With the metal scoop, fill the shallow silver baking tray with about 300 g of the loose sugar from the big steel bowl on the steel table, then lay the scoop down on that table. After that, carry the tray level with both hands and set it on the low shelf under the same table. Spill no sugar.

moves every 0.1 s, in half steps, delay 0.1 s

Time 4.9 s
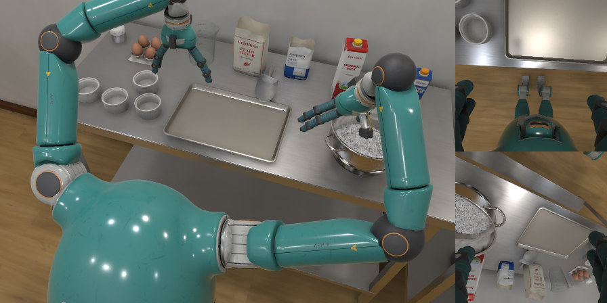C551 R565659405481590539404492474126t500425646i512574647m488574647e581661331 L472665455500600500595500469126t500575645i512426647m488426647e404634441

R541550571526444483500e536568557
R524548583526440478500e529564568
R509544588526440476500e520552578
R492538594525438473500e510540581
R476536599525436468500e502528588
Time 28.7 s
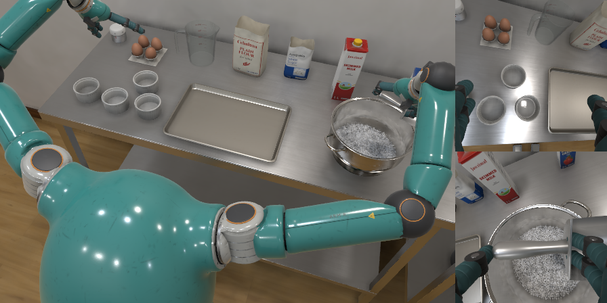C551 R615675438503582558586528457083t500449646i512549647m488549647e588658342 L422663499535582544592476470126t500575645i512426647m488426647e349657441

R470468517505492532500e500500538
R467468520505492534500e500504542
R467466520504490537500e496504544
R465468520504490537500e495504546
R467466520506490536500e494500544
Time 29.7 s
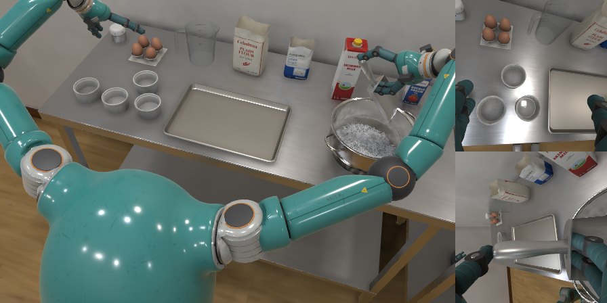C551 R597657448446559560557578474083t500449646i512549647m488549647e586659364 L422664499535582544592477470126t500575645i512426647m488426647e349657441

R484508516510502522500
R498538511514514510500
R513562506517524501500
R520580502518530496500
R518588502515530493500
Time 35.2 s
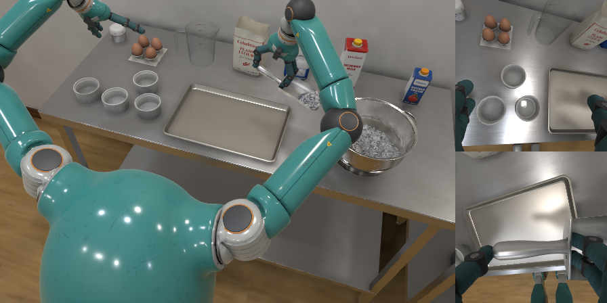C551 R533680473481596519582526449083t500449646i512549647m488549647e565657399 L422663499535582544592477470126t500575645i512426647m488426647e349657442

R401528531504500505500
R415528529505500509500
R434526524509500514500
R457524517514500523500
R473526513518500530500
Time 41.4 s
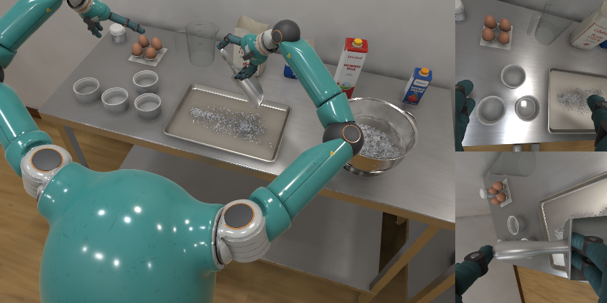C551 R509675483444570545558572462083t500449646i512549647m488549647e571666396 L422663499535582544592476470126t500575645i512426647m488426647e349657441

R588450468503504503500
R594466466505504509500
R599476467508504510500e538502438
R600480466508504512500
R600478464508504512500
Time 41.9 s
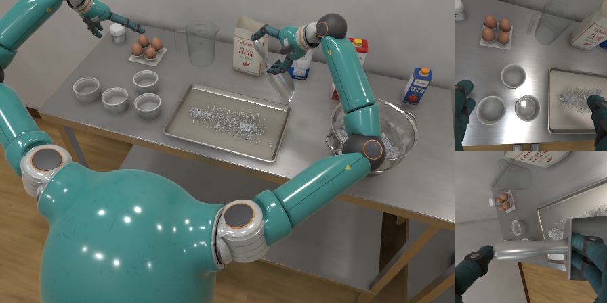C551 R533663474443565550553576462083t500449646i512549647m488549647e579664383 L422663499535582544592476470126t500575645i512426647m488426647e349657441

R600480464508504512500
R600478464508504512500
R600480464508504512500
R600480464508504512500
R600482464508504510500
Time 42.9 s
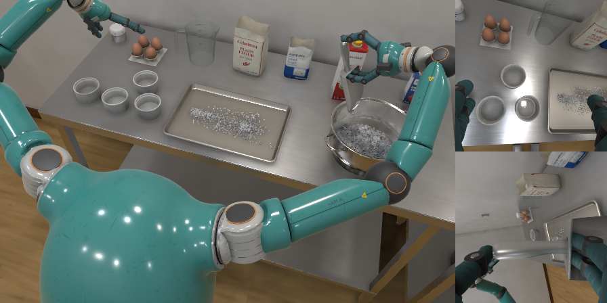C551 R585652455435541564532591473083t500449646i512549647m488549647e587666365 L422663499535582544592476470126t500575645i512426647m488426647e349657441

R517496494
hold
R500500500
hold
hold
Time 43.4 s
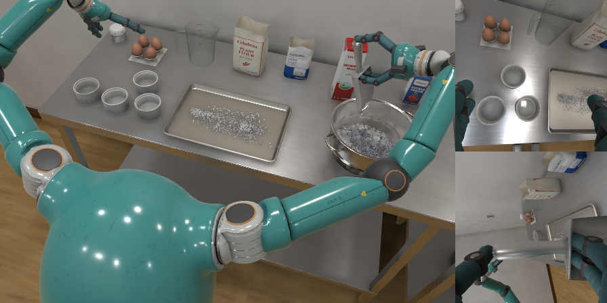C551 R591650453435539565530592475083t500449646i512549647m488549647e586665366 L422663499535582544592476470126t500575645i512426647m488426647e349657441

hold
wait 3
R505516496501500504500
R510538492504500507500
R520568483511500513500
R524588477517500518500
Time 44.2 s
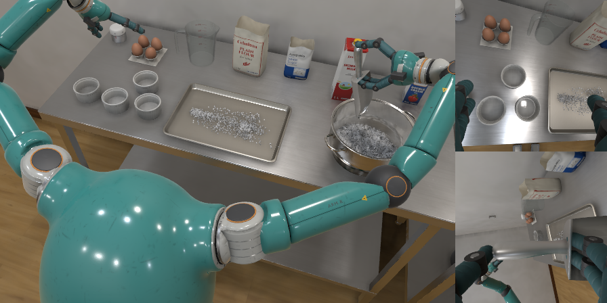C551 R592656452433535566526594477083t500449646i512549647m488549647e587668364 L422663499536582544592476470126t500575645i512426647m488426647e349657441

R523596480515500518500e513556445
R516592484511500515500e510544461
R508584491507500508500e506538473
R503574497e501534485
R505564496
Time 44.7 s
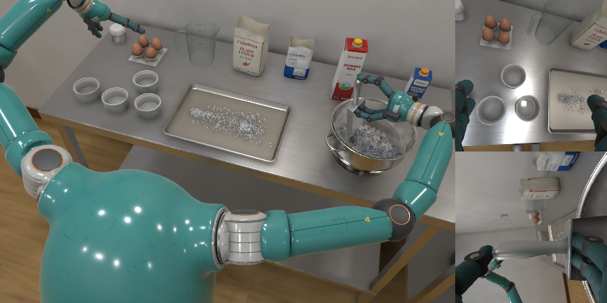C551 R596679449430519569514598487083t500449646i512549647m488549647e591681351 L422664499535582544592476470126t500575645i512426647m488426647e349657442

R511556490
R521548480494500496500
R529534473490500491500
R523524482483500482500
R510520492476500474500
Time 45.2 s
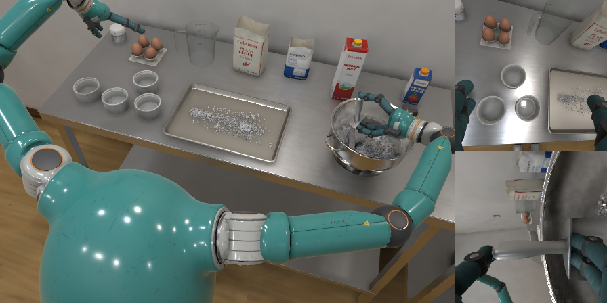C551 R601691444431524568519597484083t500449645i512549647m488549647e591686350 L422663499535582544592476470126t500575645i512426647m488426647e349657441

R497516503475500468500
R487516511472500467500
R484518516472500467500
R486518515472500467500
R489518510472500467500
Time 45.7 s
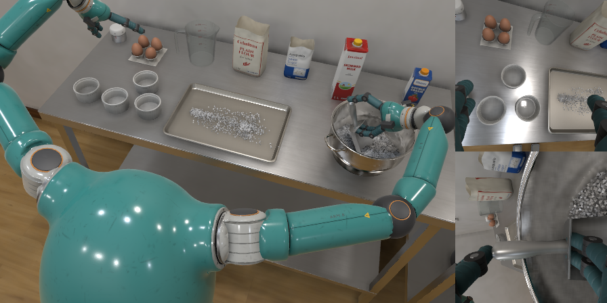C551 R598696447441555559542583464083t500449645i512549647m488549647e591679352 L422663499535582544592476470126t500575645i512426647m488426647e349657441

R489516506471500465500
R492508503473502465500
R494500500473502465500
R494490502472500467500
R494482506475500470500
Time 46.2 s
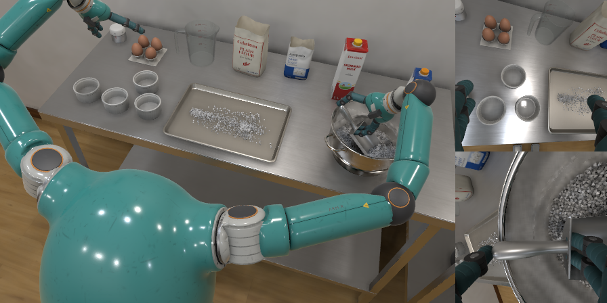C551 R595700448461582543562558447083t500449645i512549647m488549647e590673357 L422663499535582544592477470126t500575645i512426647m488426647e349657441

R495482510482500477500
R496482508486500484500
R494476506491500486500
R492466507494502487500
R496468512494502489500
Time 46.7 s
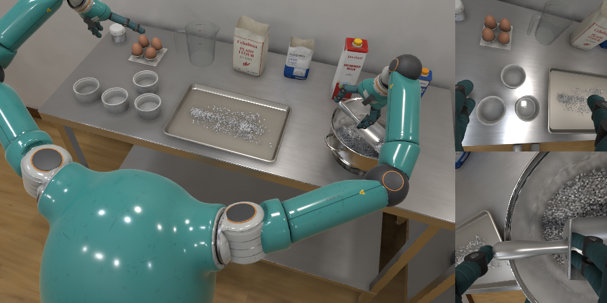C551 R595695450476592531570539440083t500449645i512549647m488549647e587669365 L422663499535582544592477470126t500575645i512426647m488426647e349657441

R500474513495500491500
R490482497496500493500
R481484481498500494500
R494486496498500494500
R510486516498500494500
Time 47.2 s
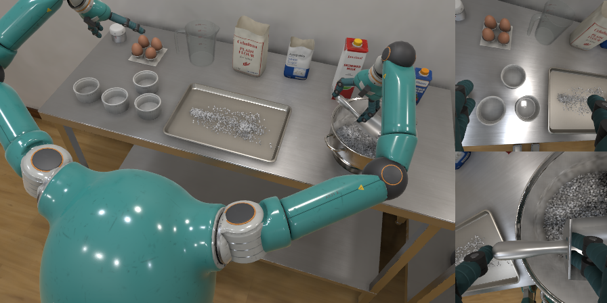C551 R592689449482594528572532439083t500449645i512549647m488549647e586666368 L422663499535582544592477470126t500575645i512426647m488426647e349657441

R496488508497500497500
R480490486497500497500
R489492487499500496500
R505496503
R506500511
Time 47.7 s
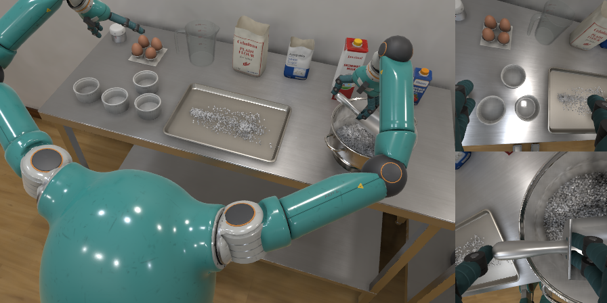C551 R592687449485595527573529438083t500449645i512549647m488549647e585664369 L422663499535582545592476470126t500575645i512426647m488426647e349657441

hold
hold
hold
hold
hold
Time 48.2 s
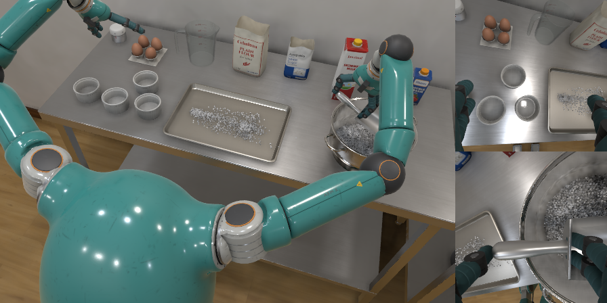C551 R592687450485595527573529438083t500449645i512549647m488549647e585664370 L422663499535582544592476470126t500575645i512426647m488426647e349657441

hold
hold
R494484502499500498500
R483470506499502496500
R461460517498502494500
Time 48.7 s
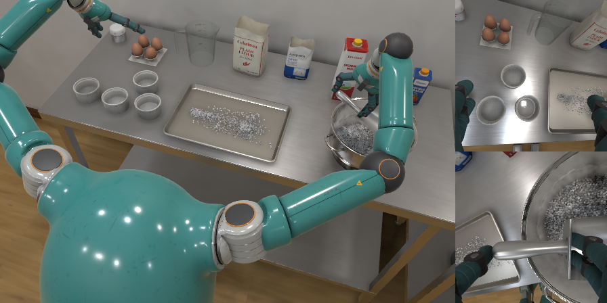C551 R591685451485595527573528438083t500449645i512549647m488549647e585664371 L422663499535582544592477470126t500575645i512426647m488426647e349657442

R442460528498500494500
R425472540
R414486550
R407496555
R405498555
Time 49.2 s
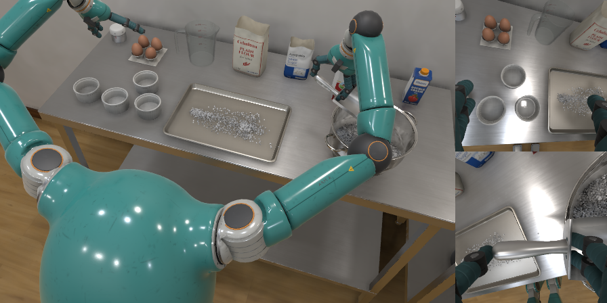C551 R573678461488596526573526437083t500449645i512549647m488549647e580660381 L422663499535582544592477470126t500575645i512426647m488426647e349657441

R405498555498500501500
R407498557
R407502555
R406510553501498502500
R409518548499498503500
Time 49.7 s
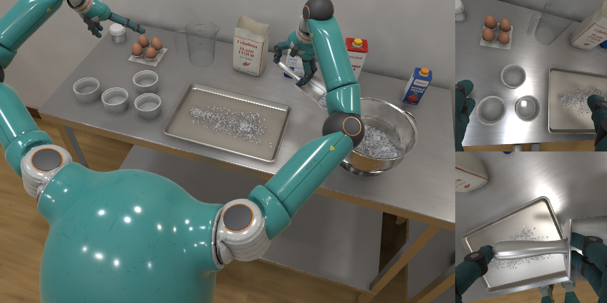C551 R548679476488596524573525437083t500449645i512549647m488549647e568659397 L422663499535582544592477470126t500575645i512426647m488426647e349657441

R408526546499500503500
R406530547499500503500
R408532546
R410534545501498504500
R415536543505498509500
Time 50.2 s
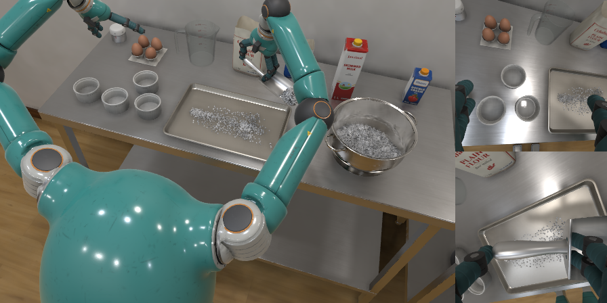C551 R523686489485596523573527437083t500449645i512549647m488549647e554661410 L422663499535582544592477470126t500575645i512426647m488426647e349657441

R429538541511500515500
R443540538517500520500
R453540535521500525500
R462534532524500528500
R479520520525500530500
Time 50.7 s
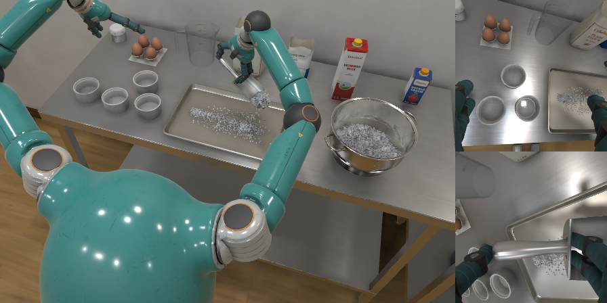C551 R506697500469588536567547443083t500449645i512549647m488549647e549670414 L422663499535582544592476470126t500575645i512426647m488426647e349657441

R495504504525500530500
R509490490525500530500
R520482483525500530500
R523476480522500528500
R519478481522498528500
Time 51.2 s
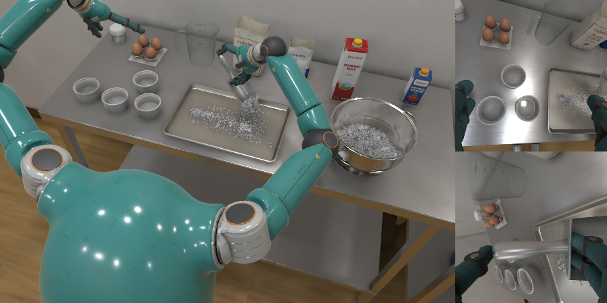C551 R506696500448566555550575457083t500449645i512549647m488549647e562684406 L422663499536582544592476470126t500575645i512426647m488426647e349657441

R514482480524498528500
R508486480524500528500
R504486480524500528500
R500488481525500530500
R496492482523500530500
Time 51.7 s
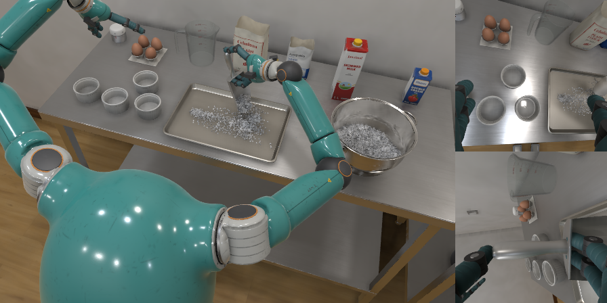C551 R508691495434536566528593477083t500449645i512549647m488549647e571698394 L422663499535582544592476470126t500575645i512426647m488426647e349657441

R492494482522500528500
R480496486524500528500
R467498490525498530500
R458502493525498530500
R453506497525500530500
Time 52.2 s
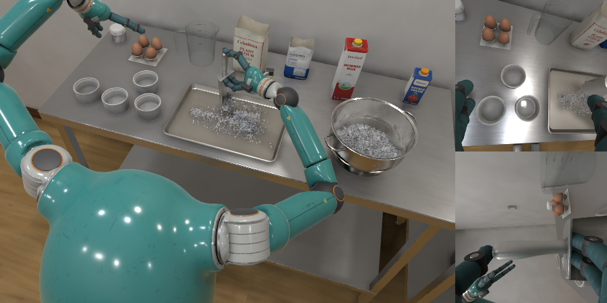C551 R503689492429502570501600498083t500449645i512549647m488549647e569716387 L422663499535582544592476470126t500575645i512426647m488426647e349657441

R450506496524500528500
R454504496522502526500
R465504497517502520500
R477504499511500513500
R489500499
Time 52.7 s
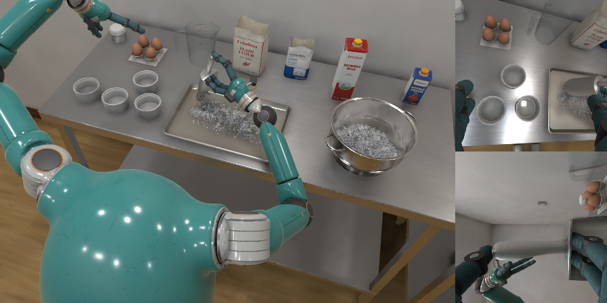C551 R492689491432473568480596518083t500449645i512549647m488549647e552736386 L422663499535582544592476470126t500575645i512426647m488426647e349657442

hold
hold
hold
hold
hold
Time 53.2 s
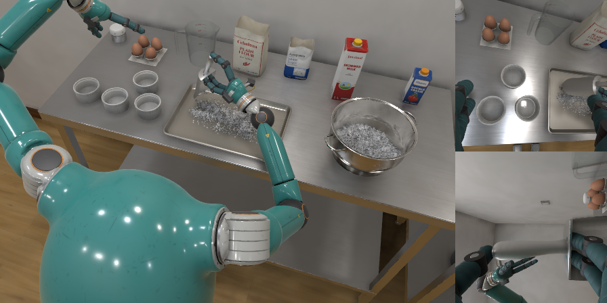C551 R491690491432471567478596518083t500449645i512549647m488549647e549738386 L422663499535582544592476470126t500575645i512426647m488426647e349657441

hold
hold
hold
hold
R501498502497500497500
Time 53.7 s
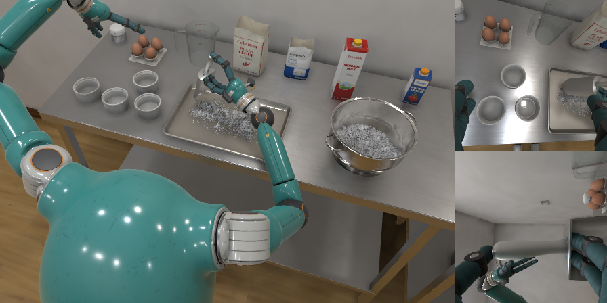C551 R491690491432472567478596518083t500449645i512549647m488549647e549738386 L422663499535582544592476470126t500575645i512426647m488426647e349657441

R501494504493500492500
R504488505488500483500
R504486507482498477500
R505484509478500474500
R506484511476500472500
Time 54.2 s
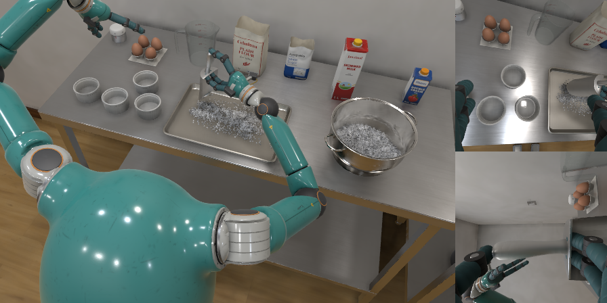C551 R492688492429489569492599507083t500449645i512549647m488549647e560726389 L422663499535582544592476470126t500575645i512426647m488426647e349657441

R506486511476500472500
R506488513476500472500
R506496513475500470500
R506500511475500470500
R506506511475500470500
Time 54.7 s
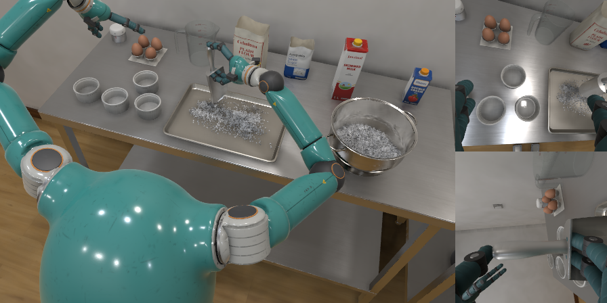C551 R493686495431523568518597485083t500449645i512549647m488549647e568703395 L422663499535582544592476470126t500575645i512426647m488426647e349657441

R506510511475500470500
R506514511476500472500
R505514509476500472500
R506510506476500472500
R510502503478500474500
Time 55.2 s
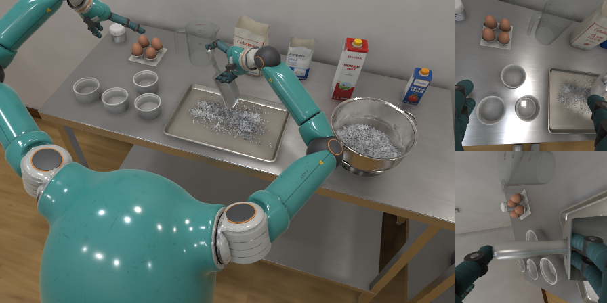C551 R496690498441555559542583464083t500449645i512549647m488549647e565688403 L422663499535582544592477470126t500575645i512426647m488426647e349657441

R525484492485500480500
R540464476489498487500
R557444462493498492500
R563432455496498495500
R564428453499496496500
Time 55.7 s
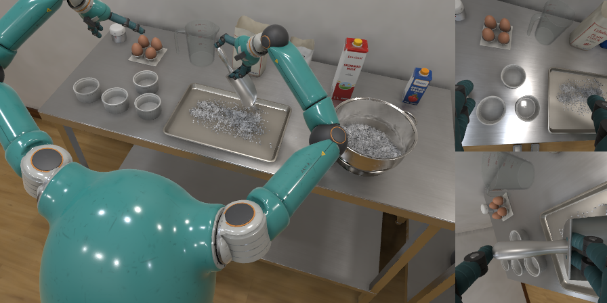C551 R506682492449569552553572455083t500449645i512549647m488549647e565676403 L422663499535582544592476470126t500575645i512426647m488426647e349657441

R566430452
R571440453500498500500
R579450452501498504500
R586462454504498507500
R592472454508498510500
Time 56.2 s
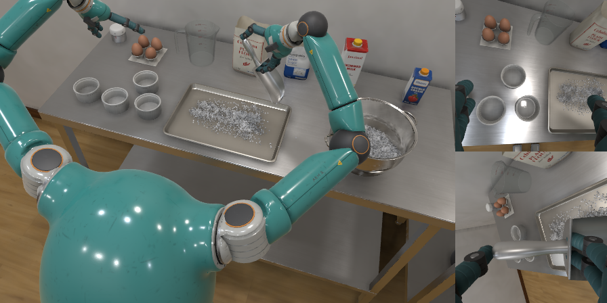C551 R525665479448568551554573457083t500449645i512549647m488549647e574669393 L422663499536582544592476470126t500575645i512426647m488426647e349657441

R596478453510498511500
R596480453510498511500
R598480452508498512500
R595480455508498512500
R595480455508498512500
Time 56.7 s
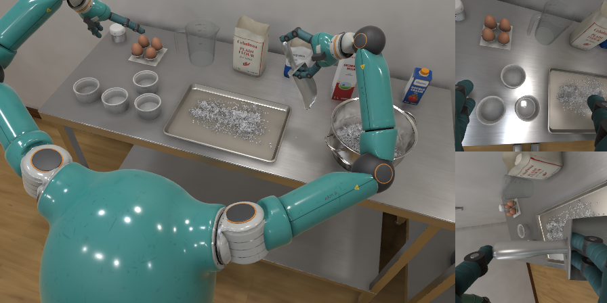C551 R550659466440557556546582465083t500449645i512549647m488549647e584672376 L422663499536582544592476470126t500575645i512426647m488426647e349657441

R596480453508498510500
R596480453510498509500
R594480453510498511500
R591482457508498512500
R584484461508498510500
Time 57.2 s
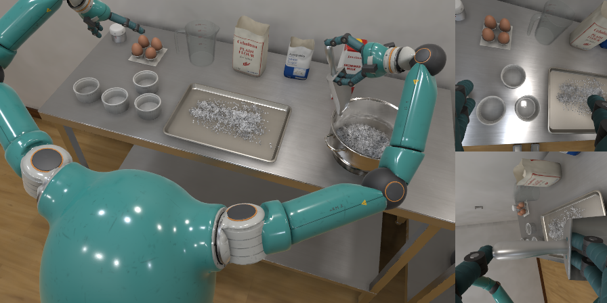C551 R576653453433545559537589474083t500449645i512549647m488549647e588672366 L422663499536582544592476470126t500575645i512426647m488426647e349657441

R562486471506500506500
R542490480503500503500
R520494489501500502500
hold
hold
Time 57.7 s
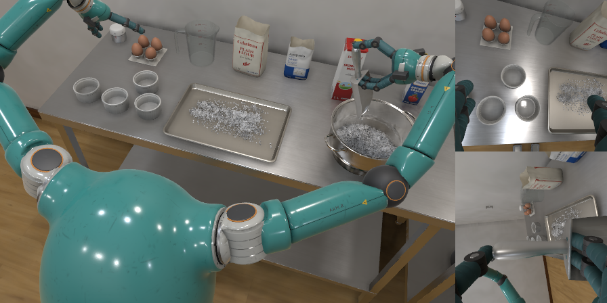C551 R588650447431539561532592478083t500449645i512549647m488549647e587670365 L422663499535582544592476470126t500575645i512426647m488426647e349657441

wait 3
R500500500
hold
R501506497
R504520492503502503500
R509538484508506506500e516532442
R513556475511508509500e520526409
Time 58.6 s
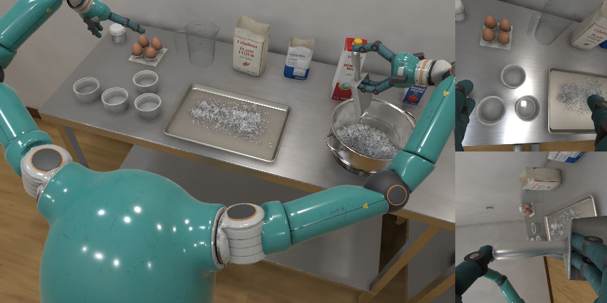C551 R588653446431537562531593479083t500449645i512549647m488549647e588671363 L422663500536582544592476470126t500575645i512426647m488426647e349657441

R513566470512510511500e515514394
R511576471510510511500e506498399
R509576471511510509500e496480408 Le499494498
R509578476509510508500e492476427
R503582484504508505500e496490457
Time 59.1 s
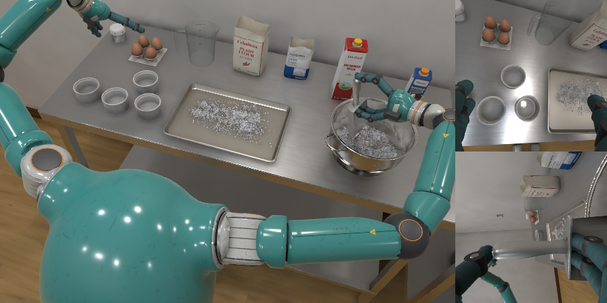C551 R591671440435524572521597487083t500449645i512549647m488549647e591673338 L422663499536582544592476470126t500575645i512426647m488426647e349657441

R501572489e495500474
R502558489499502498500e498504482 Le502496499
R508550487496502493500e498500488
R515534482491502486500
R513534487485500480500
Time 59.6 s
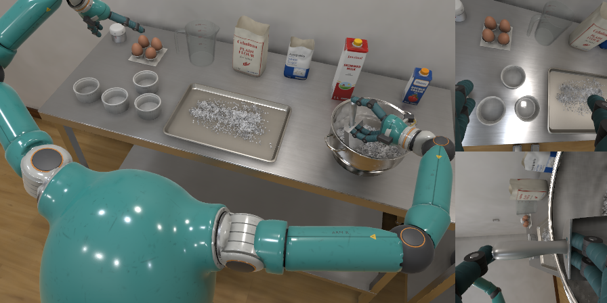C551 R593688437438525574523596486083t500449645i512549647m488549647e590672330 L422663499535582545592476470126t500575645i512426647m488426647e349657441

R504520501481496475500
R495520510478494472500
R491518516475494470500
R489520518473492471500
R492520520472490474500
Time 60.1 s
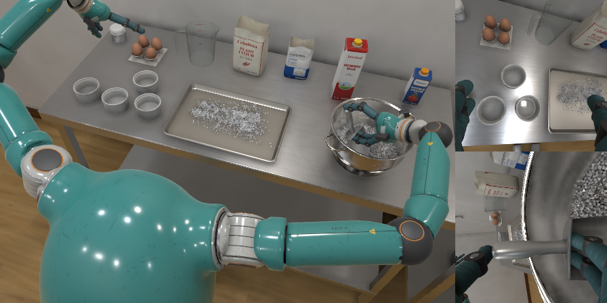C551 R592694438444552565545585471083t500449645i512549647m488549647e590670333 L422663499535582544592476470126t500575645i512426647m488426647e349657442

R496520520473490475500
R503518522471488478500
R508514523469490477500
R511506526472492474500
R508496525475496470500
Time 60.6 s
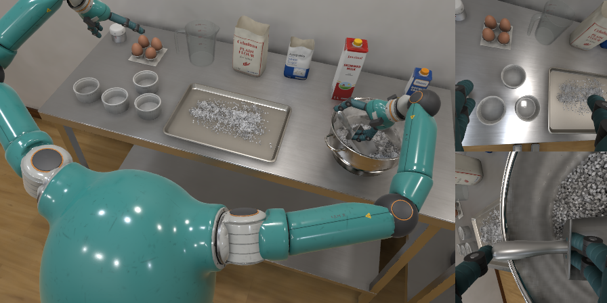C551 R592700443451576543563564457083t500449645i512549647m488549647e591676351 L422663499535582544592477470126t500575645i512426647m488426647e349657442

R506488523479498469500
R502484518482500472500
R498486513487500479500
R494482508493500485500
R491470505496500487500
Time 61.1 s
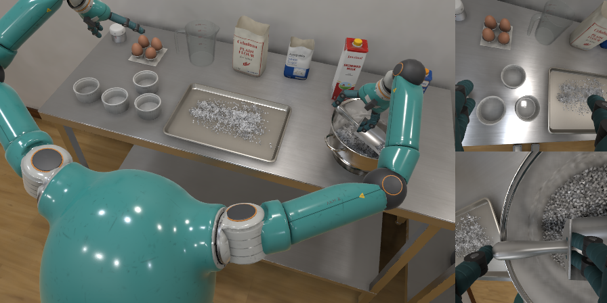C551 R594698448469591529575542449083t500449645i512549647m488549647e588673366 L422663499535582544592477470126t500575645i512426647m488426647e349657442

R492466507496500487500
R498472513496500489500
R496480506497500492500
R485482486498500494500
R486484484498500494500
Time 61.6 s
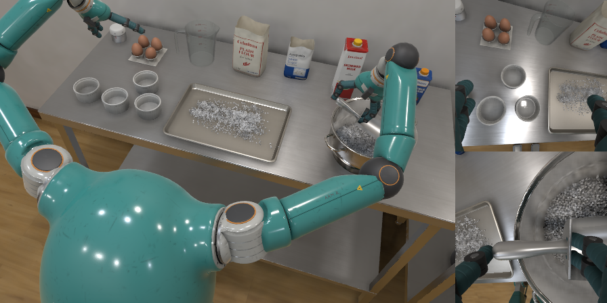C551 R592691449478594526579533448083t500449645i512549647m488549647e586669370 L422664500535582544592476470126t500575645i512426647m488426647e349657442

R503486508
R503488516499500496500
R490490495496500495500
R485490482
R496492495
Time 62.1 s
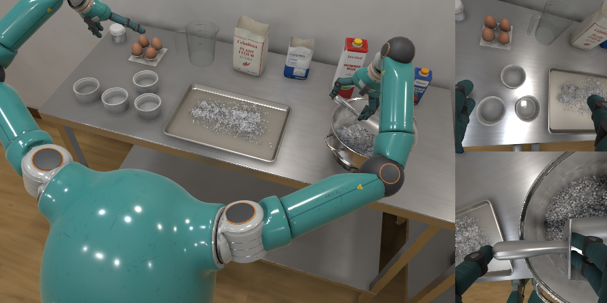C551 R590688448481595524580529447083t500449645i512549647m488549647e585667370 L422664500535582544592476470126t500575645i512426647m488426647e349657442

R505498509
hold
hold
hold
hold
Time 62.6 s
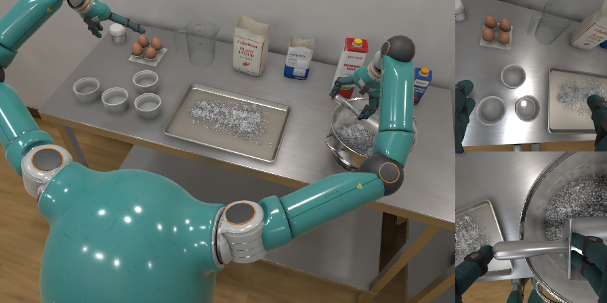C551 R591687448481595524580529447083t500449645i512549647m488549647e585667371 L422663499535582544592476470126t500575645i512426647m488426647e349657442

R500498500499502498500
hold
hold
R500500500
hold
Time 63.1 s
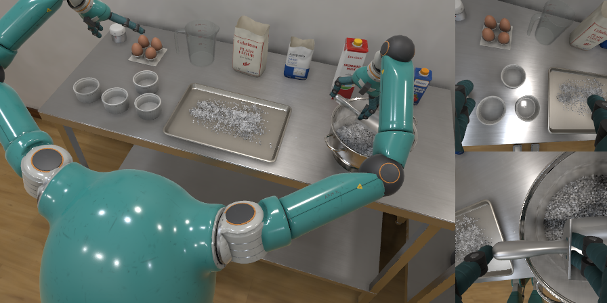C551 R591687448482595524580529447083t500449645i512549647m488549647e585667370 L422663499535582544592476470126t500575645i512426647m488426647e349657442

hold
R494488500499498498500
R487474498501496496500
R466462505501496496500
R444458510500496494500e489474512
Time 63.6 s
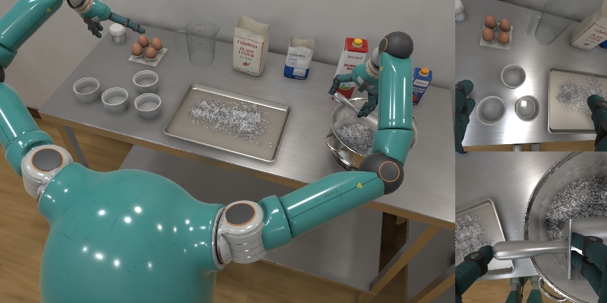C551 R589684448483595524581528448083t500449645i512549647m488549647e585666371 L422663499535582544592477470126t500575645i512426647m488426647e349657442

R421466522499496496500e486472520
R409480531499496498500
R400498536498496501500
R398494537
R396498537498498501500
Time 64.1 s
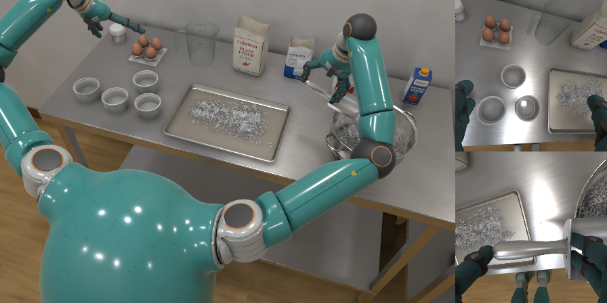C551 R566678456484596523583526451083t500449645i512549647m488549647e581661378 L422663500535582544592476470126t500575645i512426647m488426647e349657442

R396498537498498501500
R398502537498498501500
R398506537501496502500
R398514535
R398522530499498503500
